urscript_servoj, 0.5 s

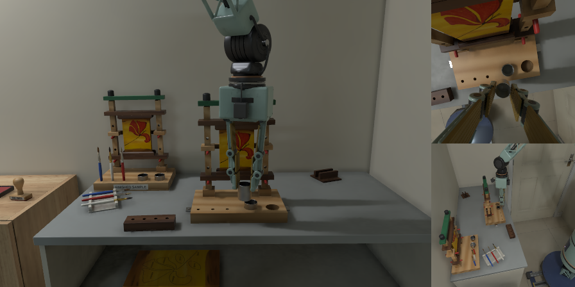R joints -2 32 106 1 42 -22, 754 24 123, -1 1 -100, 38 -93 -2, 34. Torso joints 31. Base. Camera 133 -440 402, 72 65 -23, 67 -74 -2
servoj([-0.0268, 0.5619, 1.8573, 0.0191, 0.7359, -0.3761])
rq_move(206)
set_torso([0.031])
set_base([0.000, 0.000, 0.0000])

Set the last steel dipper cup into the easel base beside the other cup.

servoj([0.0160, 0.6661, 1.6957, 0.0015, 0.7791, -0.2657])
rq_move(220)
set_base([0.000, 0.000, 0.0001])
